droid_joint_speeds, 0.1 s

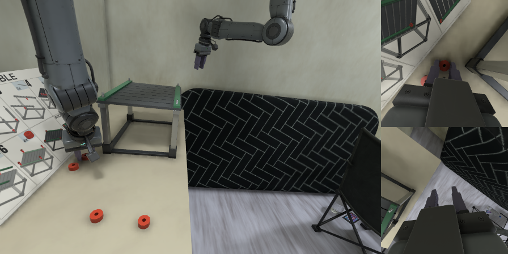R joints -17 4 3 114 9 -86 -10, 374 -313 303, 20 -10 -98, -1 -100 10, 36. L joints 10 40 -88 53 16 -5 71, 279 365 19, 46 -13 -88, -26 -96 0, 27. Torso joints 759. Base. Camera -288 524 381, 57 -71 -40, -74 -66 12

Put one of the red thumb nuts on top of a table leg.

[0.00, 0.00, 0.01, 0.00, 0.00, 0.00, -0.01, 0.62, 0.01, 0.31, 0.01, 0.55, -0.02, -0.23, -0.06, 0.81, 0.000, 0.000, 0.000, 0.00]
